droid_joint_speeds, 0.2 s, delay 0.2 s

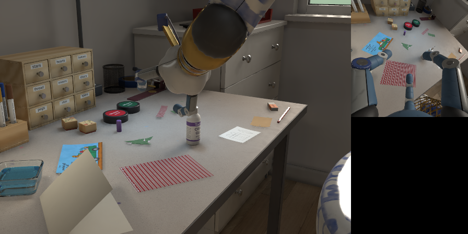R joints 60 6 -6 137 91 -49 57, 43 -434 192, -54 -66 -52, -69 70 -17, 72, tips 0 -51 147, 35 20 147, -35 20 147. Torso joints 409. Camera 669 -45 379, -82 -48 -32, -51 86 0

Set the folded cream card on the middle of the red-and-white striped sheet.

[-0.07, -0.11, 0.05, 0.17, -0.18, 0.52, 0.45, 0.66, 0.000, 0.034, 0.000, -0.016, -0.009, 0.000, 0.011, -0.009, 0.000, 0.000]
